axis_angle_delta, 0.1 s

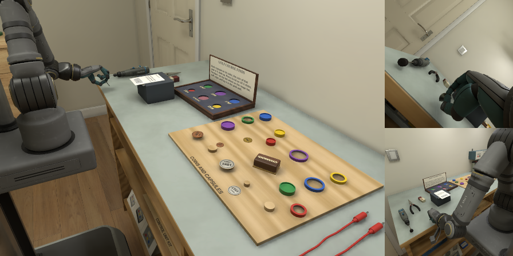R 301 307 30, 60 0 -80, 80 1 60, 0, tips 15 32 90, 16 44 92, 5 37 54. Base. Camera 135 -854 456, 37 78 -50, 90 -43 0

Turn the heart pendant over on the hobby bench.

position: 1.0 0.0 0.4; rotation: 0.03 1.00 0.00 12.5; thumb: 0.0 0.3 -0.1; index: 0.0 -0.2 -0.2; middle: 0.0 0.0 0.1
base: 0.0 0.0 0.0
